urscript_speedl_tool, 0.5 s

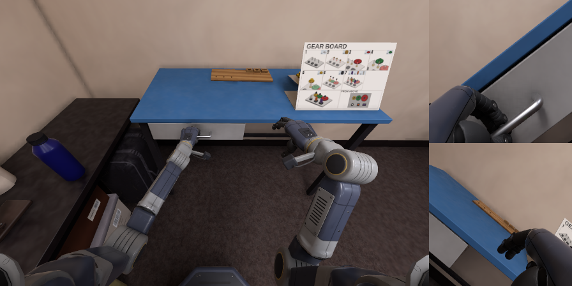R 226 396 395, -8 86 50, -15 -50 85, 83, tips 15 -2 125, 24 96 125, 6 96 126, -10 40 66, -21 39 60. L -89 577 600, 10 77 64, -11 64 -76, 0, tips 17 -43 123, 23 -54 123, 7 -48 122, -10 -43 56, -22 -42 51. Base. Head 0 46. Camera 1323, 0 72 69, 100 0 0

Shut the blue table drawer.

speedl(in_tool([0.000, 0.000, 0.000, 0.00, 0.00, 0.00]), a=5) # right
rq_move(34) # right
set_thumb([0.000, 0.000, 0.000]) # right
set_index([0.000, 0.000, 0.000]) # right
set_middle([0.000, 0.000, 0.000]) # right
set_ring([0.000, 0.000, 0.000]) # right
set_little([0.000, 0.000, 0.000]) # right
speedl(in_tool([0.000, 0.004, -0.002, 0.00, 0.00, 0.00]), a=5) # left
rq_move(230) # left
set_thumb([-0.003, 0.056, 0.016]) # left
set_index([0.003, -0.033, 0.006]) # left
set_middle([0.005, -0.032, 0.007]) # left
set_ring([0.000, 0.002, 0.004]) # left
set_little([0.000, 0.001, 0.002]) # left
set_base([0.000, 0.000, 0.000])
set_head([0.00, 0.00])
